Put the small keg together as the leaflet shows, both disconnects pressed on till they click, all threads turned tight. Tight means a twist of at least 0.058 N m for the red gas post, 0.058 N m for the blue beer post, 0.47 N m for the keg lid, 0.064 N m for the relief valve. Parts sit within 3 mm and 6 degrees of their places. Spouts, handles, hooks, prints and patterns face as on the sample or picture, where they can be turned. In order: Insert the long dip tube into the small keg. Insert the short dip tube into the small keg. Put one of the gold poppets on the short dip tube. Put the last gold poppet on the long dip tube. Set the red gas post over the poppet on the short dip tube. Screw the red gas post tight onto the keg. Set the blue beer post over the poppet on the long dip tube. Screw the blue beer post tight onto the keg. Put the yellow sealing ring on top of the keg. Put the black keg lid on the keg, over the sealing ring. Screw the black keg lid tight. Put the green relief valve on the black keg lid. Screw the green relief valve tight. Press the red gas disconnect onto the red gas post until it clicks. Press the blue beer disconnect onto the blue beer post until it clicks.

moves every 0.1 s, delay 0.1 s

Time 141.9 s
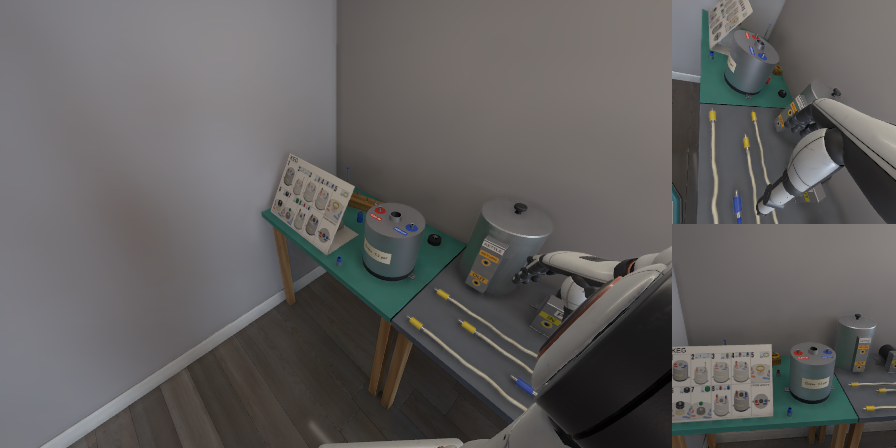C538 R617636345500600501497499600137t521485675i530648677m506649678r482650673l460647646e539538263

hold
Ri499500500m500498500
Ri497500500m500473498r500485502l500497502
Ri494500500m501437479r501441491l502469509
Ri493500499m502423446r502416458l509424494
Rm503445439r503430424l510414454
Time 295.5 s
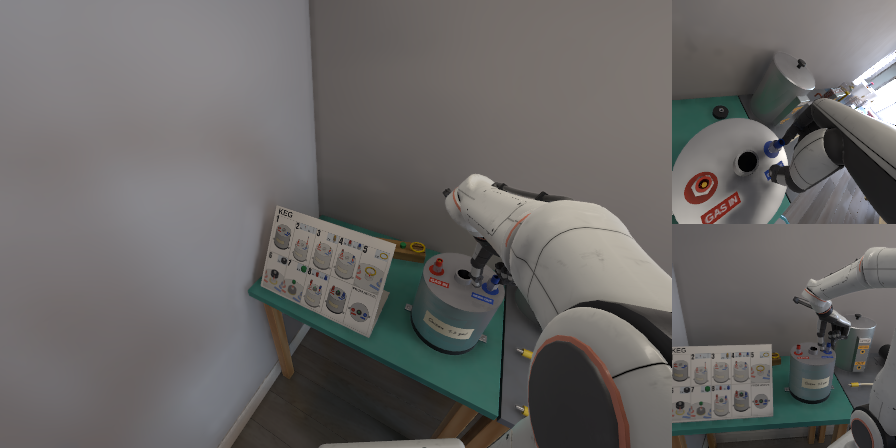C538 R594634361501600501599499512025t521535677i521600678m509562605r486557594l470555584e535538257

R538501514i500498500
R522501517i499500500
R505499517
R501498521
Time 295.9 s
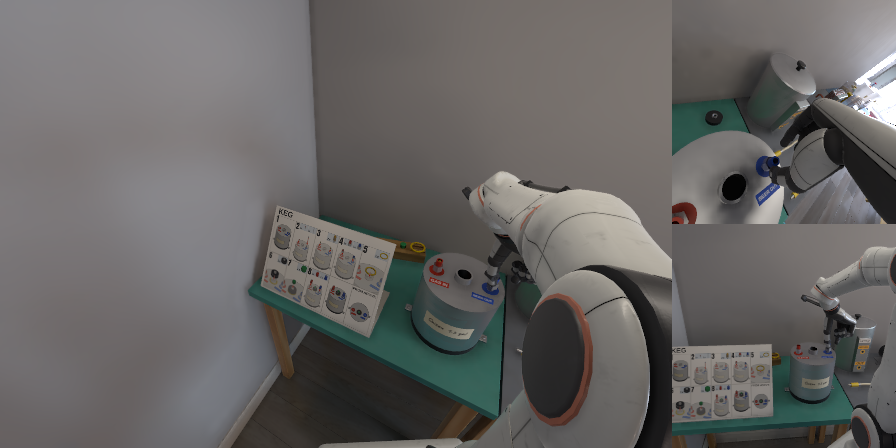C538 R605635365499600501599501512027t518532677i522597678m509562605r486557594l470555584e538538264

R490499515t504507499
R469500499t503508499
R463499485t501502500
R479499481
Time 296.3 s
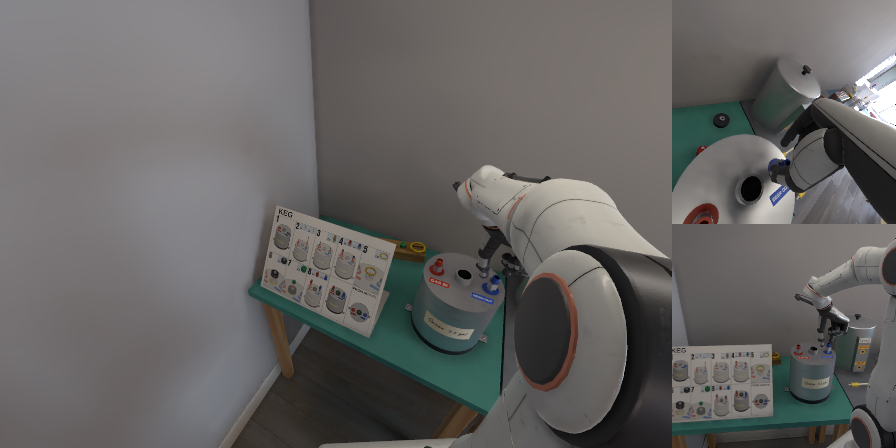C538 R600635369500600501599500512023t522536676i521597678m509562605r486557594l470555584e538538266

R494500481t499498500
R497501477t499499500i500493499
R509500484i501490499
R532500501i501491499
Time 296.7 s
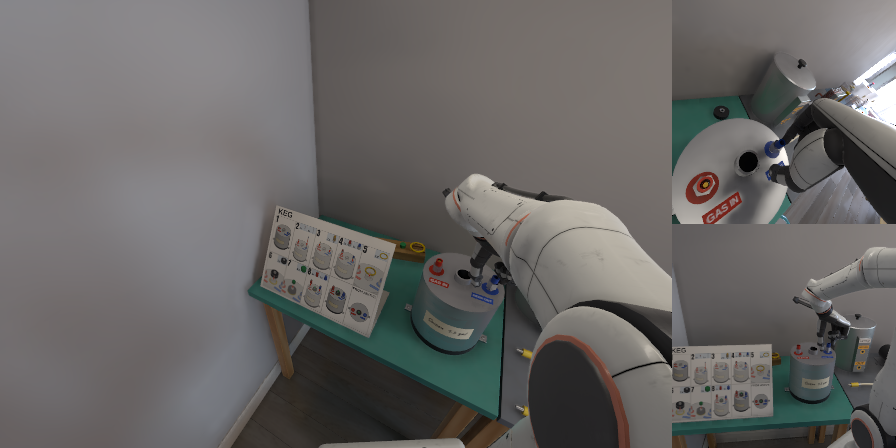C538 R595635361500600502599500512025t521535676i521600678m509562605r486557594l470555584e535538257

R537501514i500498500
R521501517i500501500
R505499518
R501498521
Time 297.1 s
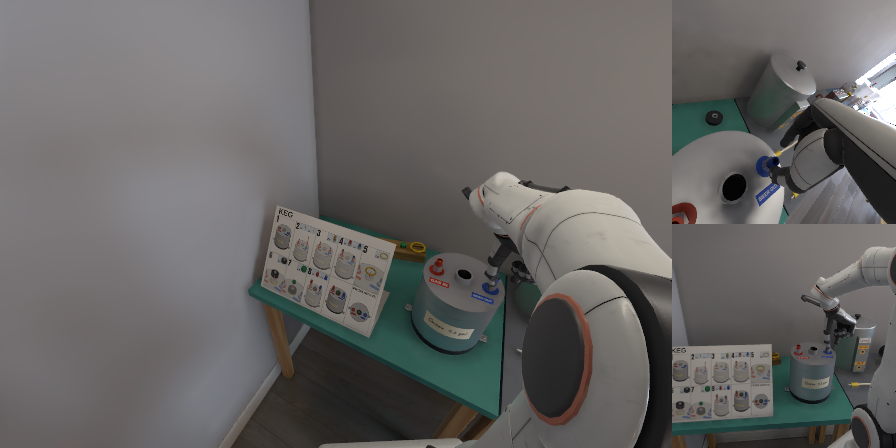C538 R605635365499600501599501512027t518532677i522596678m509562605r486557594l470555584e538538264

R491499514t504507499
R469500498t503508499
R463499486t501502500
R479499482t500499500
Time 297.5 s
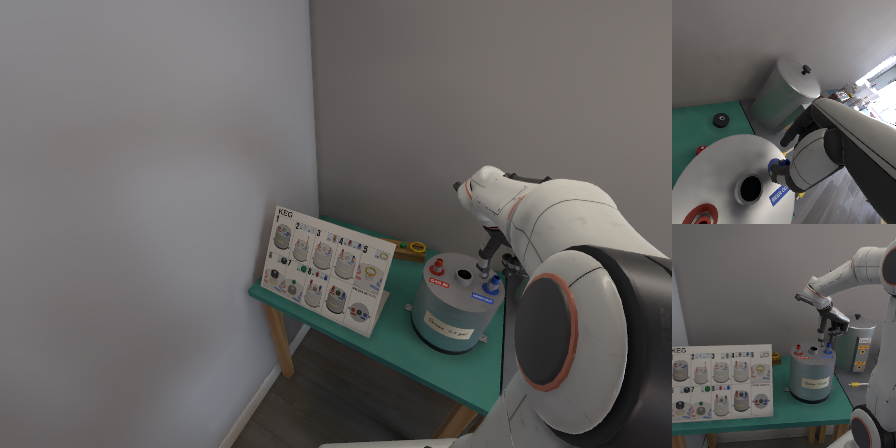C538 R597635369500600501599500512022t522537676i522597678m509562605r486557594l470555584e537538264

R494500481
R497501476
R509500484i500490499
R532500501i500491499
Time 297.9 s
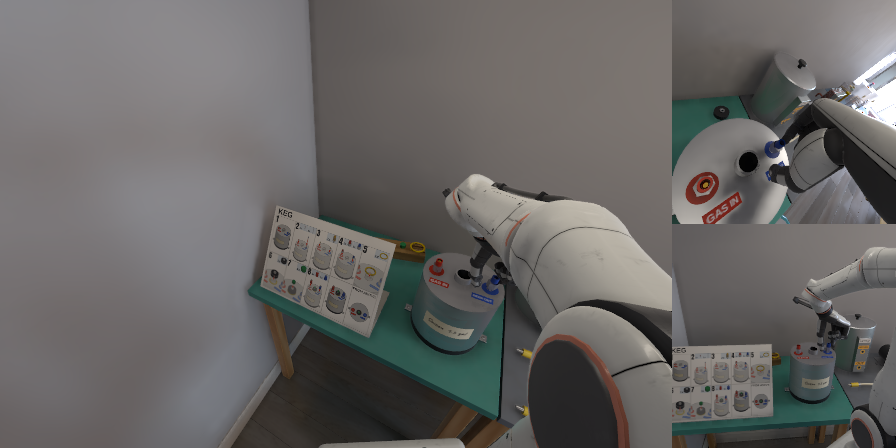C538 R594635361500600502599500512025t522535676i521600678m509562605r486557594l470555584e535538257

R538501514i500498500
R521500517i500501500
R505499518
R501499521t503504500
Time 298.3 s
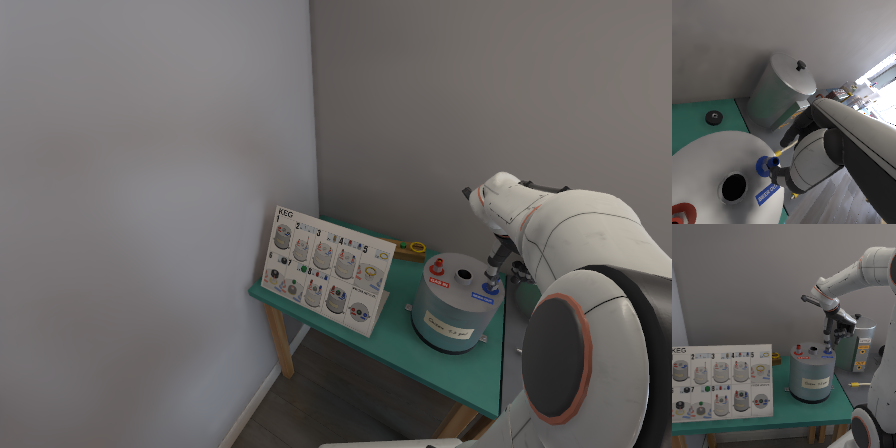C538 R606635366499600501599501512028t519530677i522597678m509562605r486557594l470555584e538538266

R490499514t503507500
R468499498t502508500
R463499486t500502500
R480499482t500499500
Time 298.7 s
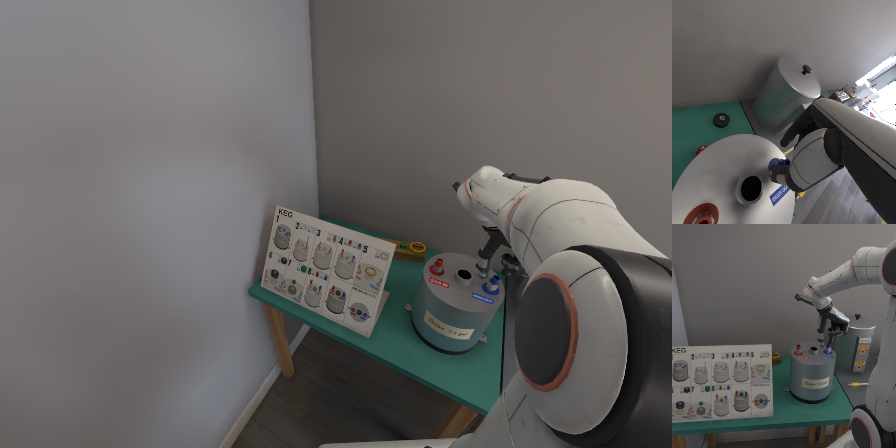C538 R597635368500600501599500512022t522537677i522597678m509562605r486557594l470555584e537538264

R495500481
R498501476i499494499
R509500484i500490499
R531500501i500491499
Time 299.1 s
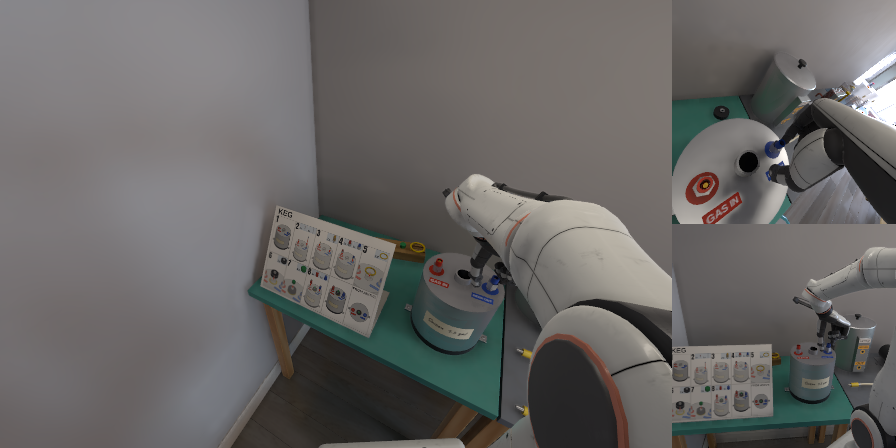C538 R595635361500600502599500512025t522535677i521600678m509562605r486557594l470555584e535538257

R537501513i500498500
R521501517i500501500
R506499518i500502500
R502498521
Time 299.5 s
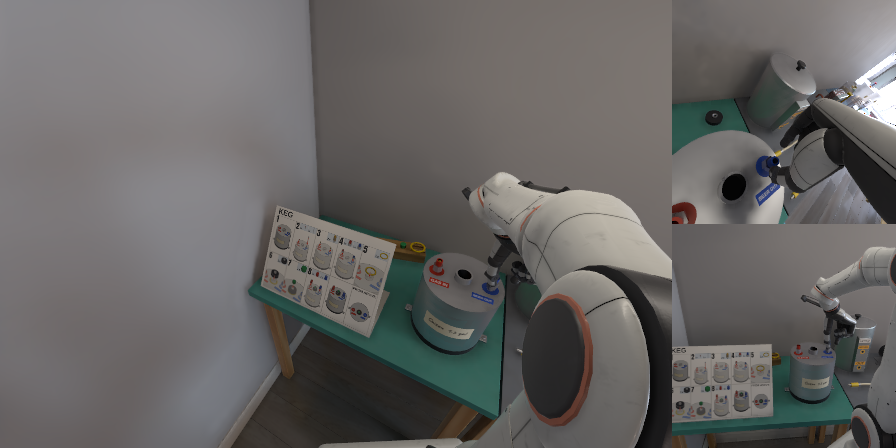C538 R605635366499600501599501512028t518530677i522596678m509562605r486557594l470555584e538538266

R490499514t504507499
R468500498t502508499
R463499486t500502499
R480499482t499500500
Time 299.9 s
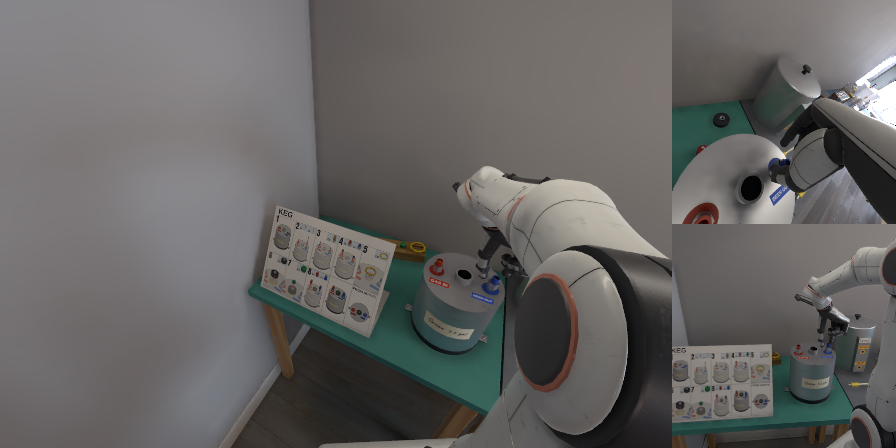C538 R597635368500600501599500512022t522536676i522597678m509562605r486557594l470555584e537538264

R495500481t499499500
R497501477i499494499
R509500484i500490499
R532499501i500491499
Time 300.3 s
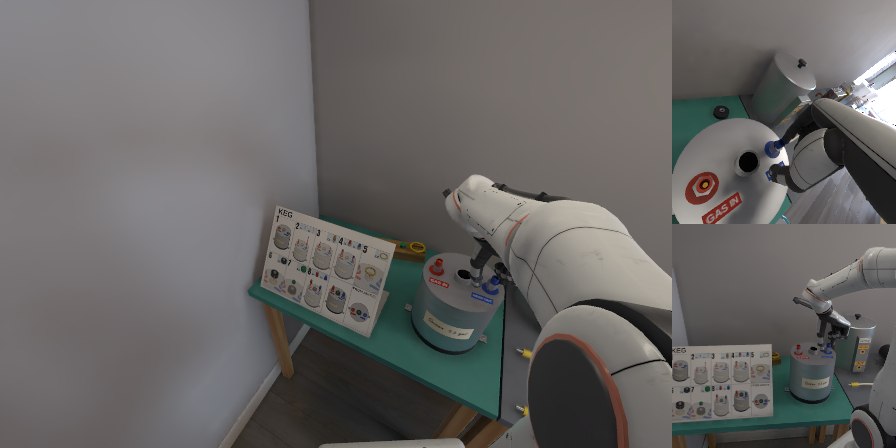C538 R595635361500600502599500512025t521536676i521600678m509562605r486557594l470555584e535538257

R537500514i500498500
R521501517i500501500
R505500518
R501499521i500501500
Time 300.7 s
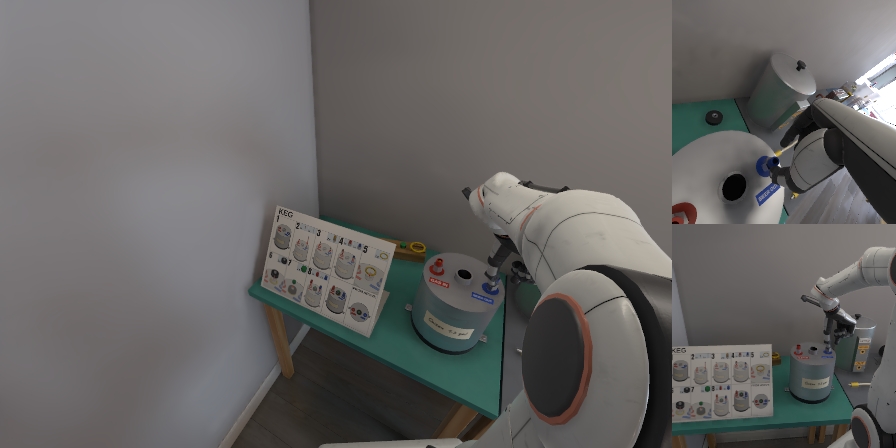C538 R606635366499600501599501512028t518530677i522597678m509562605r486557594l470555584e539538266

R491500514t505507500
R469500498t503507499
R463499486t501502500
R478498482t499499500
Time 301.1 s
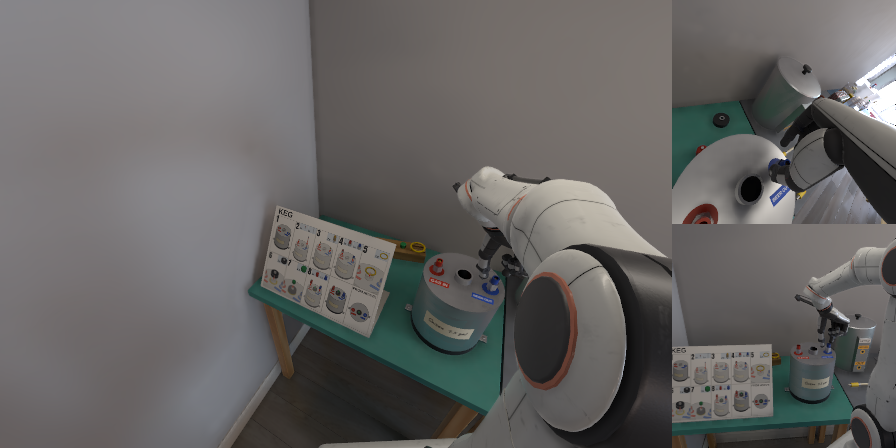C538 R597635369500600501599500512022t522537676i522597678m509562605r486557594l470555584e537538264

R494499481
R498501476
R509501484i500490499
R532500502i500491499
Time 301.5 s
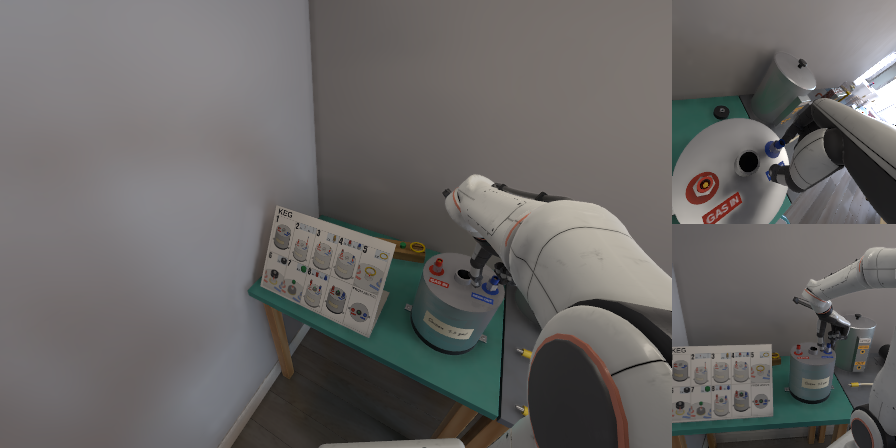C538 R594635361500600502599500512026t522536677i521603679m509562605r486557594l470555584e535538257

R537500513i500498500
R521500516i500501500
R506499518
R502499521
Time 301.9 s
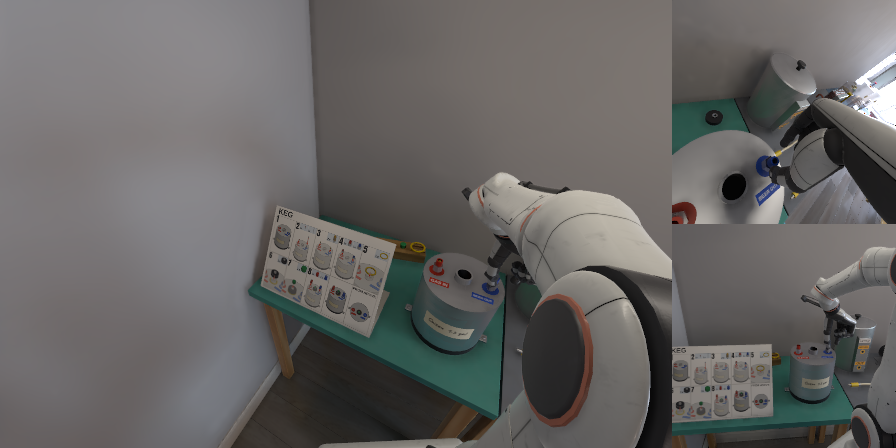C538 R605635366499600501599501512028t518531677i522597678m509562605r486557594l470555584e538538266

R490500514t504507499
R468500498t503508499
R463498486t501503500
R480498482t500500501
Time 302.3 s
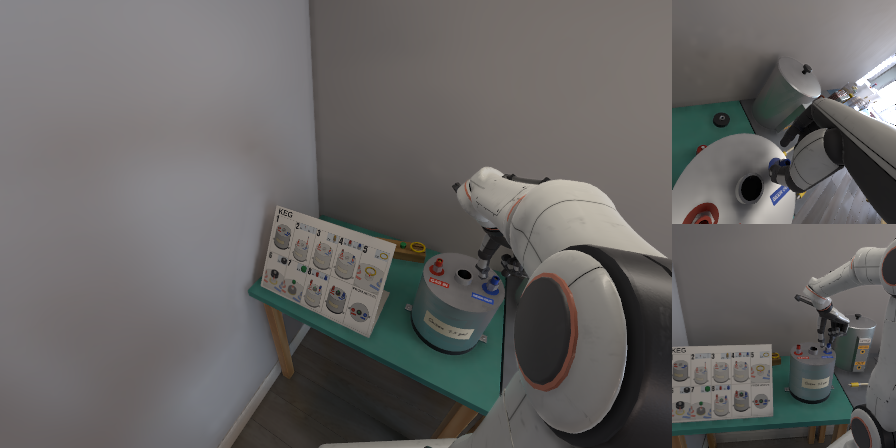C538 R597635368500600501599500512022t522536676i522597678m509562605r486557594l470555584e537538264

R494500481t499499500
R498501477t499499500
R497500480i500490499
Ri500491499
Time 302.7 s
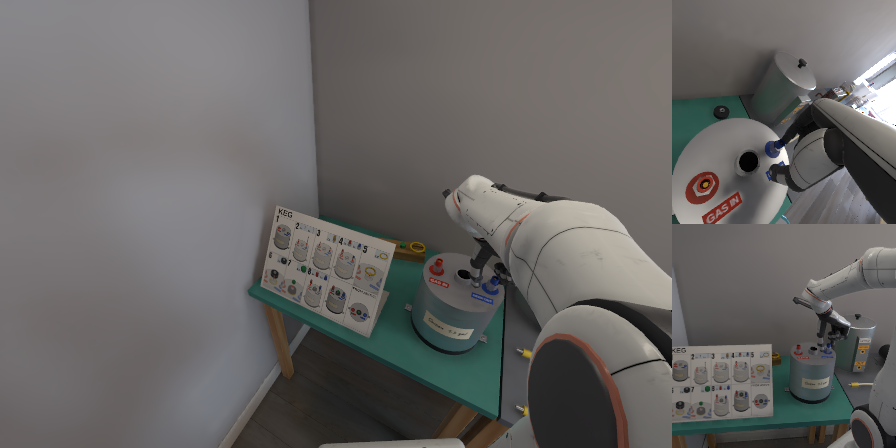C538 R594635362500600502599500512026t521536677i521603679m509562605r486557594l470555584e535538258

Ri500497499
Ri500501500
hold
R500500499
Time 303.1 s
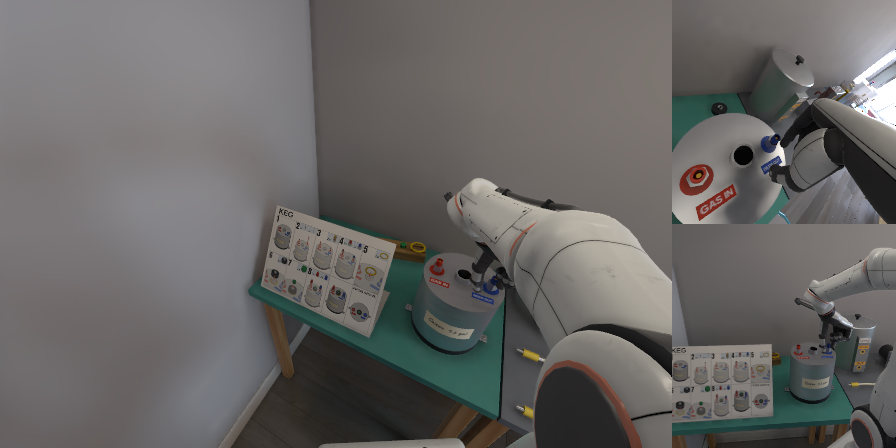C538 R594635359500600501599500512023t521535677i522596678m509562605r486557594l470555584e535538256

R504500500
R522500507
R539500514
R531500516
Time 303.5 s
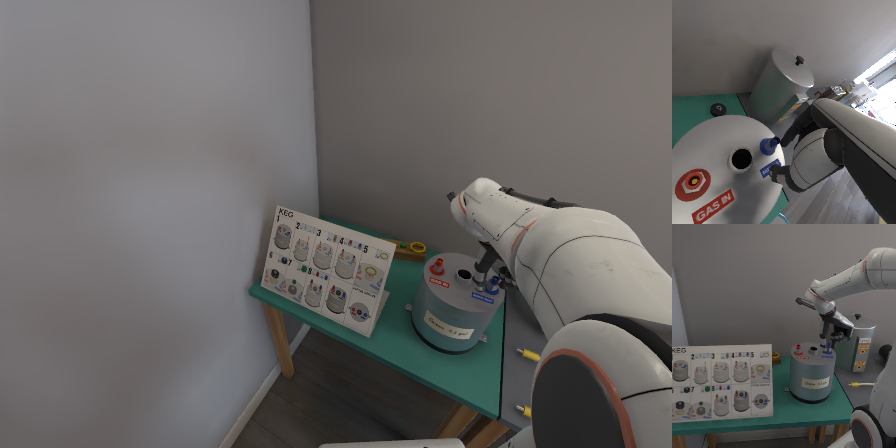C538 R598635361500600501599500512023t521535677i522597678m509562605r486557594l470555584e536538258

R512500516
R502499519
R498499520t504506499
R480499507t504508499
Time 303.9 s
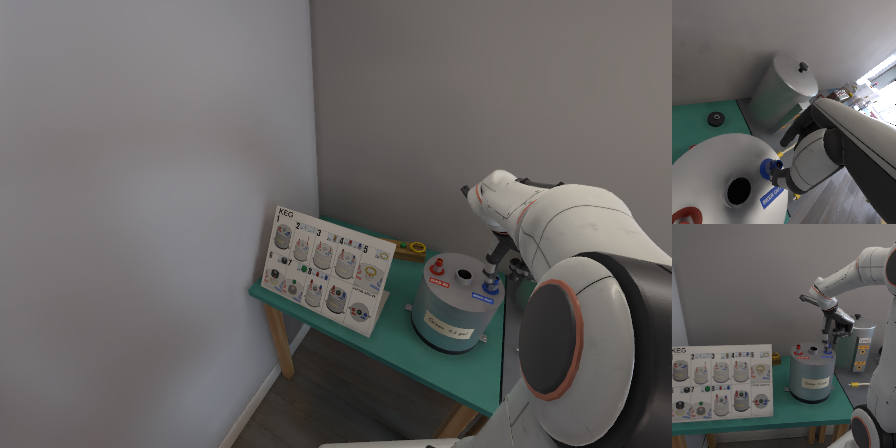C538 R606635369499600501599501512029t520530677i522597678m509562605r486557594l470555584e540539269

R462499491t502505499
R469499483t501500500
R487500481t499499500
R497501478
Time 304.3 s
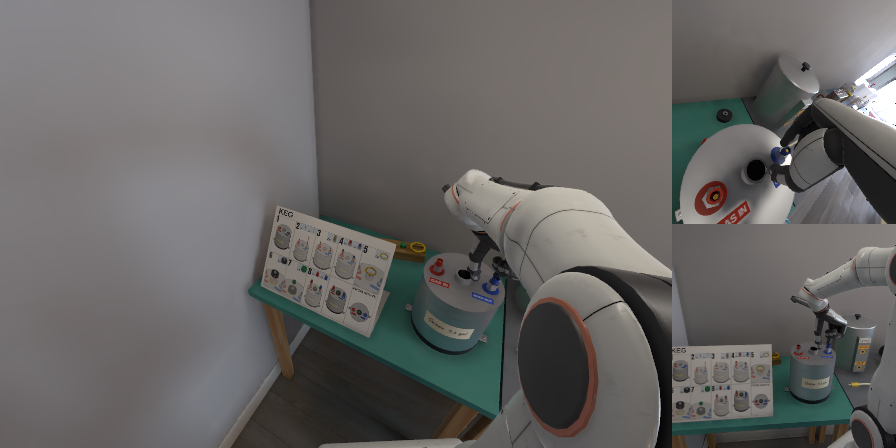C538 R595635366501600502599499512025t522536676i522603679m509562605r486557594l470555584e537538261

R501500478i499492498
R519500492i500490498
R538500508i500495499
R531501516i500500501
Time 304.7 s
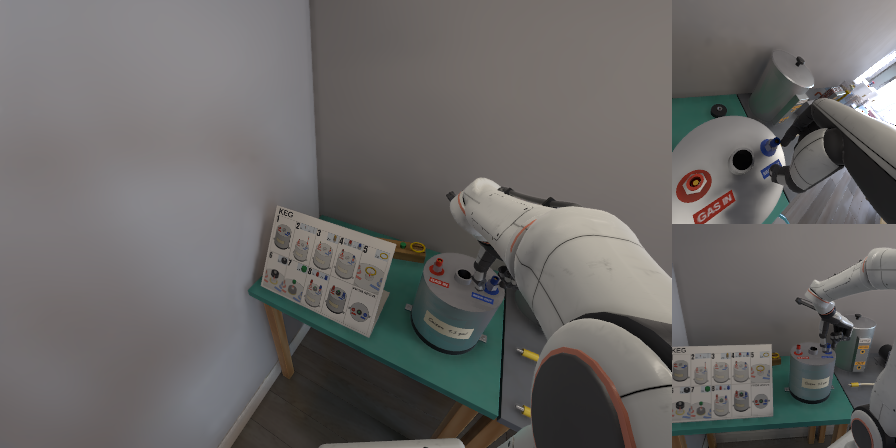C538 R600635362500600502599500512023t521535676i521597677m509562605r486557594l470555584e537538261

R512500517
R502499519
R499499520t505505500
R480500507t505508500
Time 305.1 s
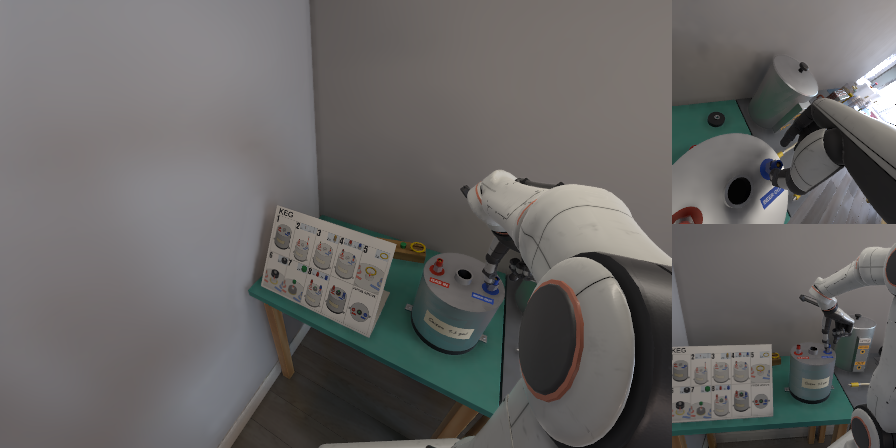C538 R606635369499600501599501512029t520530677i521598678m509562605r486557594l470555584e540539269

R462500490t502505500
R469498482t500501500
R487499482t499499500
R497501479
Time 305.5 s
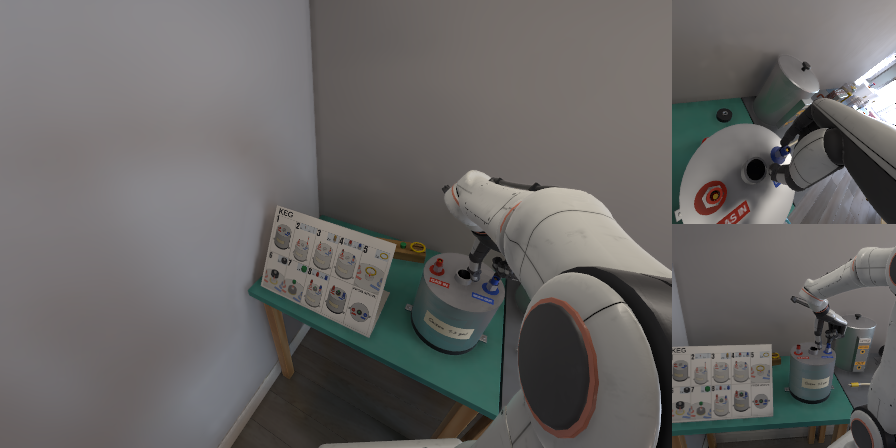C538 R595635366501600502599499512025t523537677i522604679m509562605r486557594l470555584e537538261

R501500478t499499500i500491498
R520500491i500490498
R538500508
R530501516i499500500
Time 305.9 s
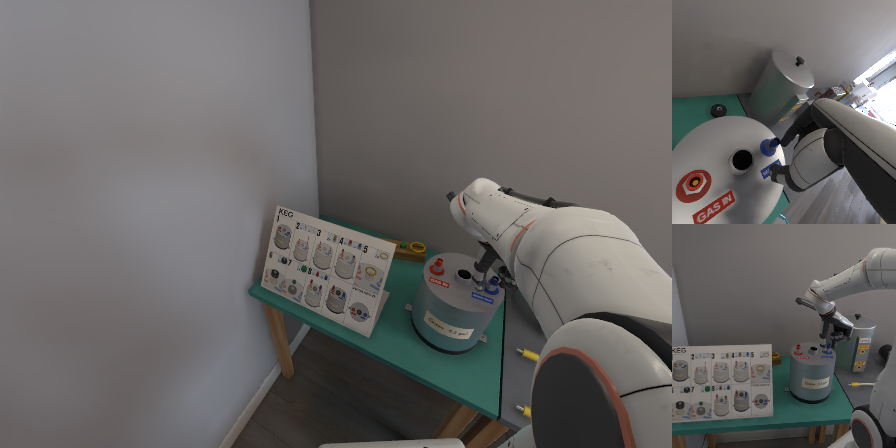C538 R601635361500600502599500512023t522536677i521596678m509562605r486557594l470555584e537538261

R512500517i500501501
R502499519
R499499520t504505499
R480500508t504508499
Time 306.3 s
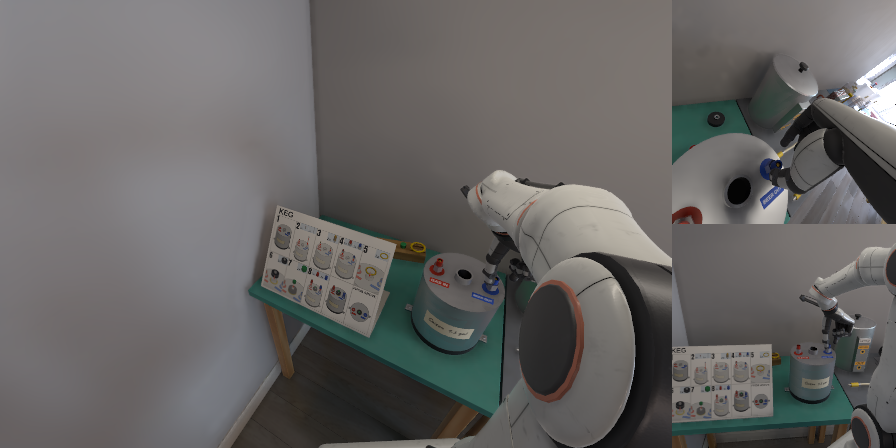C538 R606635369499600501599501512029t520530677i521598679m509562605r486557594l470555584e540539269

R461500491
R469498482t500501500
R489499481t499499500
R498501479i500496499
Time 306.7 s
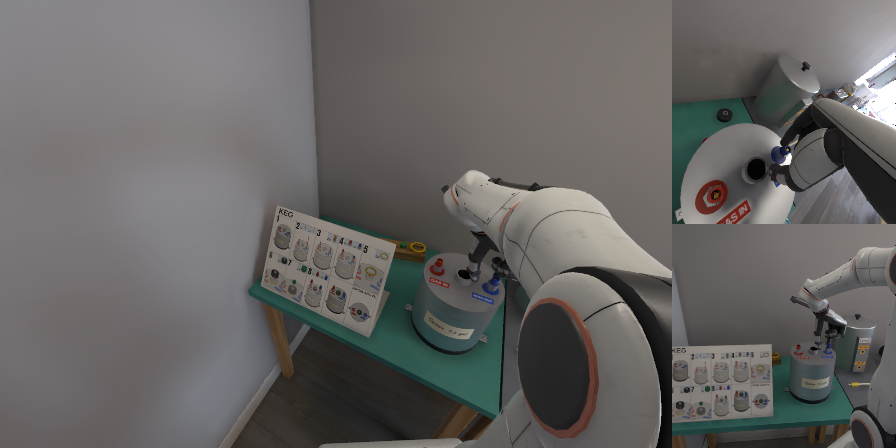C538 R595635366501600502599499512025t522537676i522603679m509562605r486557594l470555584e537538261

R500500478i499492498
R519500492i500490498
R538500508
R531501516i500499500
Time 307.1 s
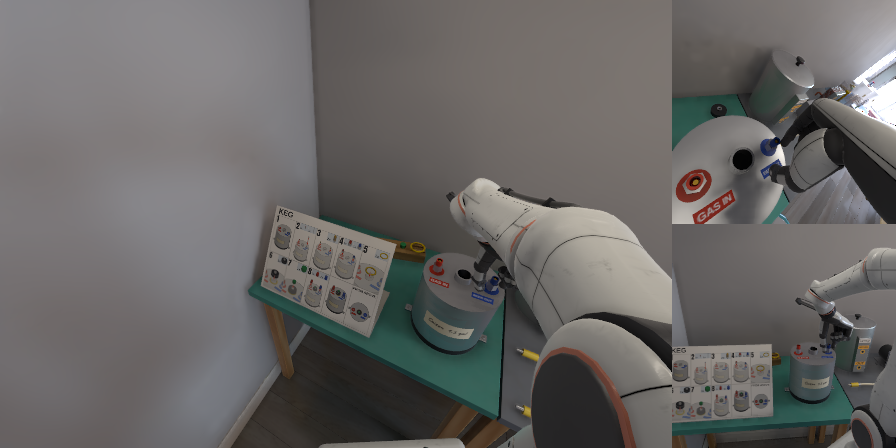C538 R601635362500600502599500512023t521536676i521596678m509562605r486557594l470555584e537538262

R512500517i500502500
R502499519
R498499520t504506500
R480500508t504508499
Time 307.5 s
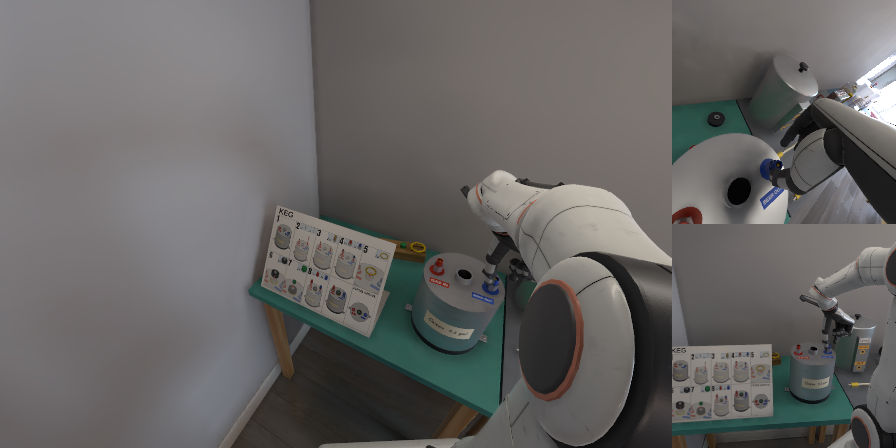C538 R606635369499600501599501512029t520530677i521597678m509562605r486557594l470555584e540539269

R462500491
R469498482t500501500
R488499481t499499500
R497501479
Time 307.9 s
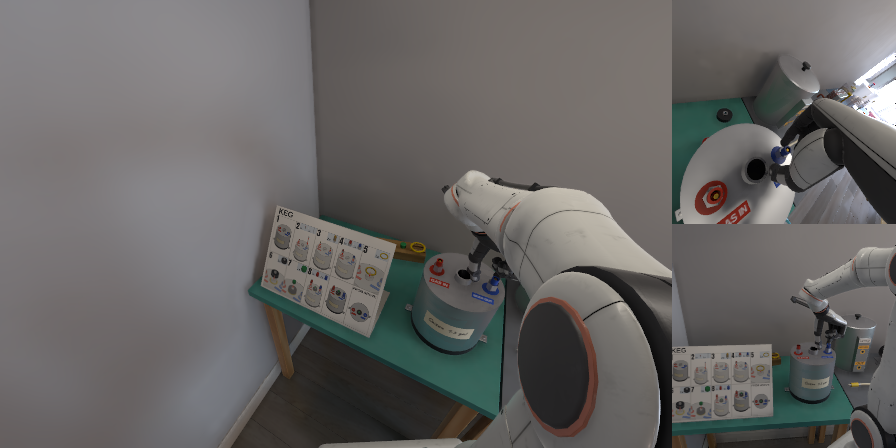C538 R595635366501600502599499512025t522537676i522603679m509562605r486557594l470555584e537538261

R501500478i500491499
R520500492t500499500i501490499
R538500508i500495500
R531501516i499500500
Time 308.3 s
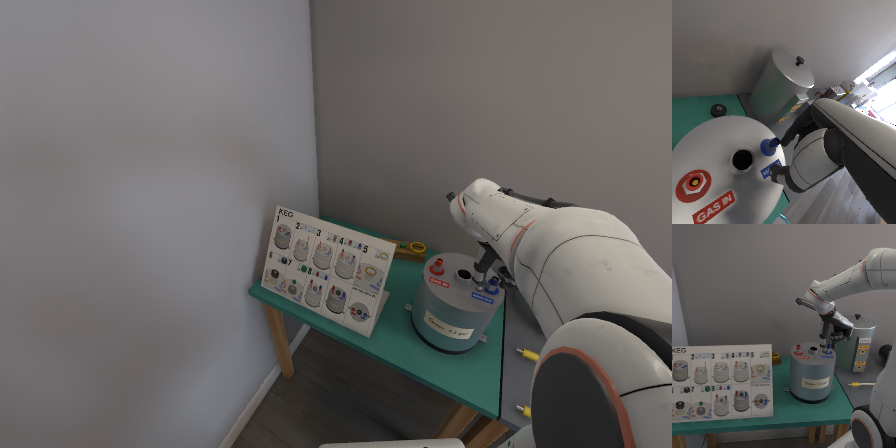C538 R601635362500600502599500512023t521536676i522596678m509562605r486557594l470555584e537538262

R511500517
R502499519i500501500
R498499520t504506500
R480500507t503508499
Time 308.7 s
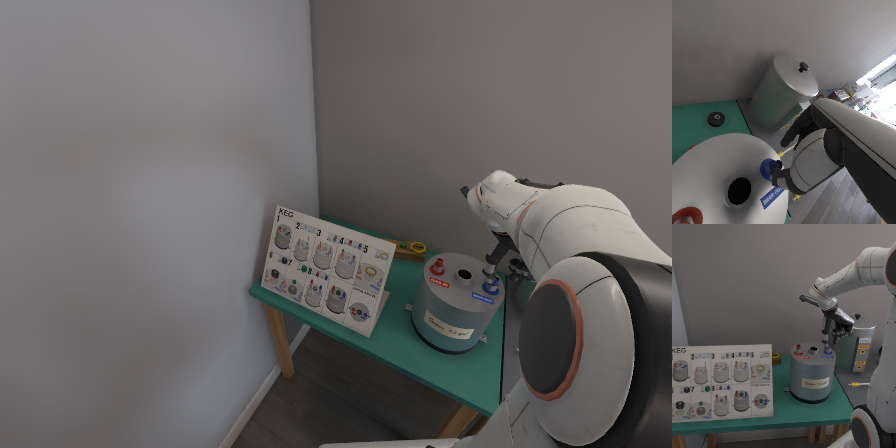C538 R606636369499600501599501512029t520530677i521597678m509562605r486557594l470555584e540539269

R462500491
R469498483t500501500
R487499481t500499500
R497501478t499499500
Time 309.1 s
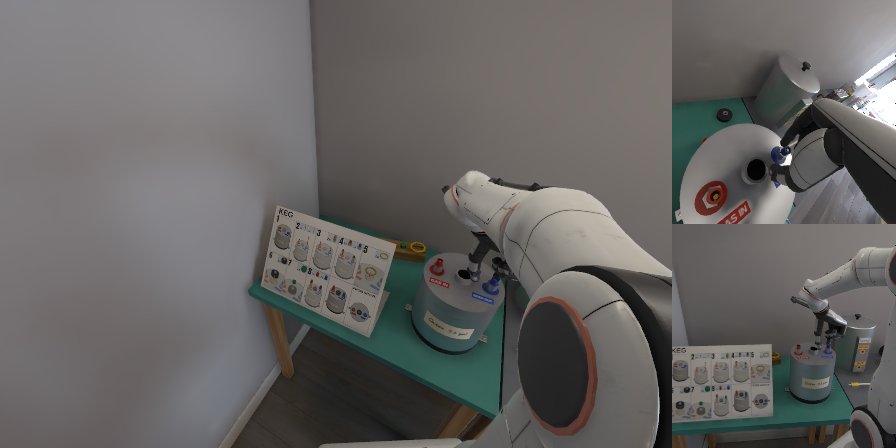C538 R595635366501600502599499512025t522537676i522603679m509562605r486557594l470555584e537538261

R501500478i499492499
R520500492i500490498
R538500508i500495499
R531501516i500499500
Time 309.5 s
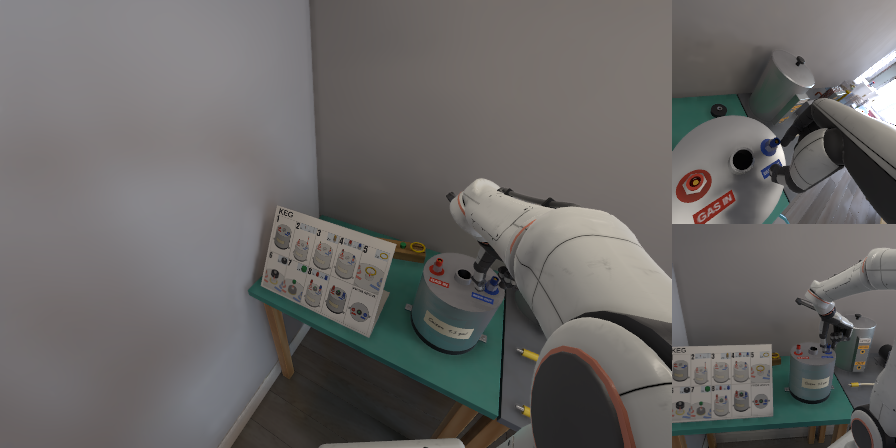C538 R601635362500600502599500512023t521536676i521597678m509562605r486557594l470555584e537538262

R512500517i500501501
R502499519t502501500
R498499520t505505500
R480499508t506508500
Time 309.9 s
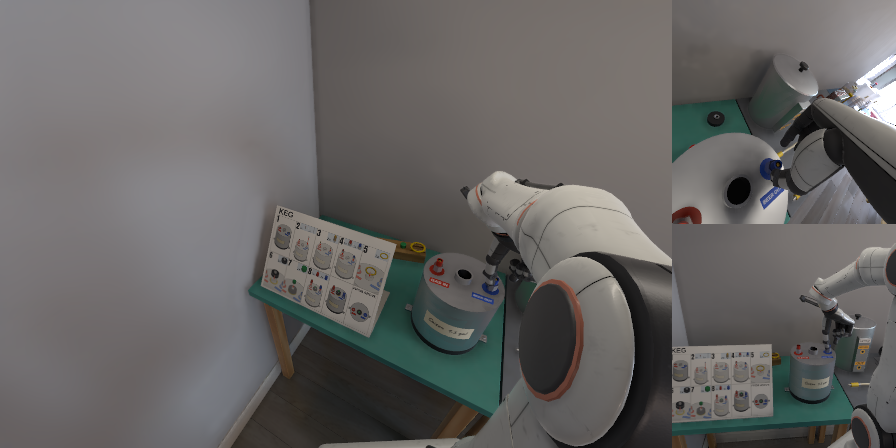C538 R606636369499600501599501512030t519529677i521598678m509562605r486557594l470555584e540539269

R462500491
R469498483t500501500
R488499482t499499500
R498501479
